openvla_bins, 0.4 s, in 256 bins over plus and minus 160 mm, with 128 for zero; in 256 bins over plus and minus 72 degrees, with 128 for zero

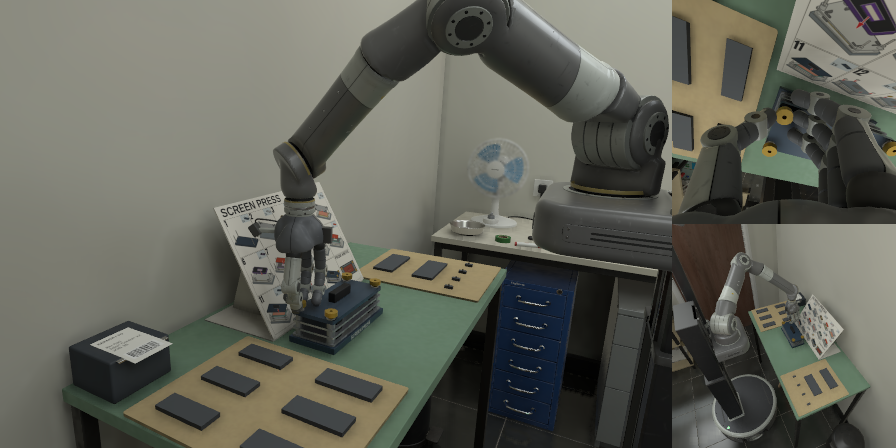R -74 149 970, -2 97 25, 22 -24 95, 20, tips 0 -22 176, 30 17 177, 0 22 178, -30 17 177. Base. Camera 481, 2 -97 -24

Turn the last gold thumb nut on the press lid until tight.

128 128 128 126 211 149 8 128 128 128 128 128 128 128 127 128 128 127 128 128 128 128
